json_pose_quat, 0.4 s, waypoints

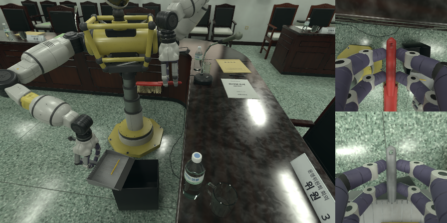R 629 -249 412, -5 -15 -99, -95 32 0, 16, tips 30 -20 234, 29 21 234, -29 22 234, -29 -20 234. L 460 309 881, 1 8 -100, 98 -18 0, 16, tips 30 20 234, 29 -21 234, -29 -21 234, -29 20 234. Camera 1411 183 1359, -80 9 -59, 11 99 1
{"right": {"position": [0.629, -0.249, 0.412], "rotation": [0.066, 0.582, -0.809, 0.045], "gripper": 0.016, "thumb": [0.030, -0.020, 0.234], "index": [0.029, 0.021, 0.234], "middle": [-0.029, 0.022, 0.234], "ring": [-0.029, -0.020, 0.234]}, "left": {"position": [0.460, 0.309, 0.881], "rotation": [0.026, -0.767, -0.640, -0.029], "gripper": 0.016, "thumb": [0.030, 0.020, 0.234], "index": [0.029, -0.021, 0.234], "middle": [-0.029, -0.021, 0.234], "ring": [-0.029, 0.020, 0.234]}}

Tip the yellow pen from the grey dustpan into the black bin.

{"right": {"position": [0.631, -0.243, 0.429], "rotation": [0.091, 0.580, -0.807, 0.065], "gripper": 0.001, "thumb": [0.030, -0.003, 0.227], "index": [0.029, -0.006, 0.222], "middle": [-0.029, -0.006, 0.222], "ring": [-0.029, 0.006, 0.222]}, "left": {"position": [0.460, 0.309, 0.882], "rotation": [0.024, -0.767, -0.640, -0.026], "gripper": 0.001, "thumb": [0.030, 0.002, 0.227], "index": [0.029, 0.006, 0.222], "middle": [-0.029, 0.006, 0.222], "ring": [-0.029, -0.006, 0.222]}}
